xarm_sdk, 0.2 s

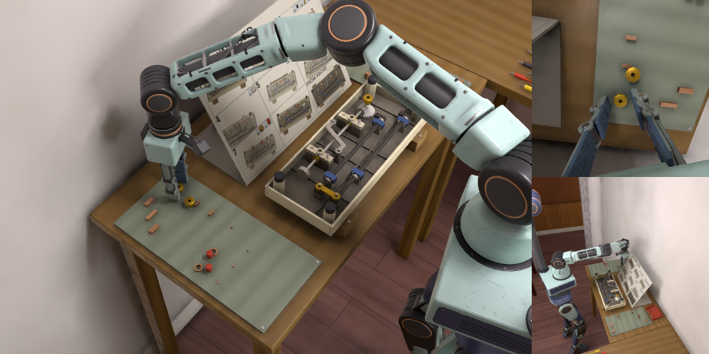R 658 9 29, 0 0 -100, -14 99 0, 36. Base. Camera 160 663 1093, 25 -56 -79, -92 -40 -1
arm.set_servo_cartesian([658.0, 8.8, 29.0, -179.7, 0.0, -171.9])
arm.set_gripper_position(223)
base.move(0.0, 0.0, 0.0)

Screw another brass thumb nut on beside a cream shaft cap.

arm.set_servo_cartesian([658.0, 8.8, 28.9, -179.7, 0.1, -171.9])
arm.set_gripper_position(1)
base.move(-0.2, -0.2, 0.0)
